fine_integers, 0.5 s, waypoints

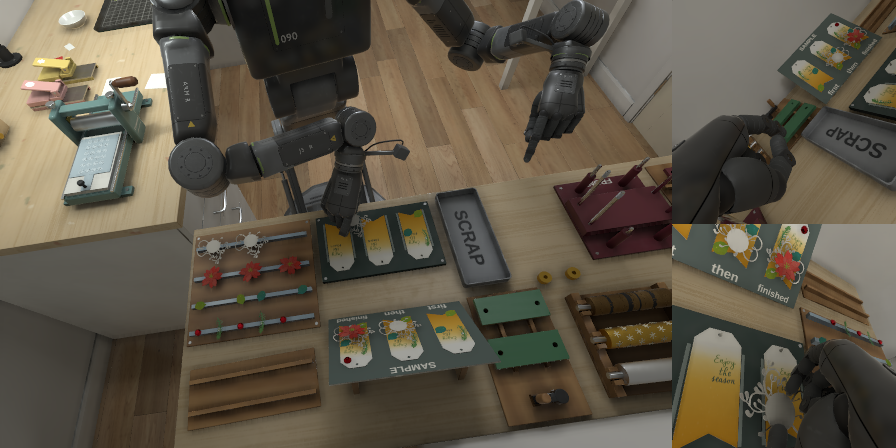R 381 -19 46, 1 -1 -100, 82 -58 2, 19, tips 17 22 107, 17 69 108, 6 44 68, -10 42 60, -21 40 54. L 392 384 162, 23 -16 -96, -80 54 -28, 0, tips 33 -78 94, 29 -110 122, 6 -40 64, -10 -38 59, -22 -38 55. Base. Camera 786 -104 747, -50 6 -86, 28 96 -9
38140,-1916,4573,27767,14369,61,1941,1661,2202,10659,1706,6886,10781,633,4400,6806,-1003,4174,5973,-2118,4029,5411,39169,38443,16217,-14024,26411,-3728,0,3295,-7761,9409,2898,-10980,12152,573,-3995,6413,-977,-3807,5892,-2190,-3761,5483,0,0,0

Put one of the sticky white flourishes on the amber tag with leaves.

40471,9162,4269,27882,14420,80,1637,1636,2283,10546,1791,6550,10676,630,4399,6776,-1050,4113,6003,-2149,4007,5444,39164,38413,16216,-14019,26413,-3736,0,3294,-7755,9406,2918,-10938,12124,575,-3988,6437,-980,-3812,5889,-2170,-3772,5486,7,-3,1
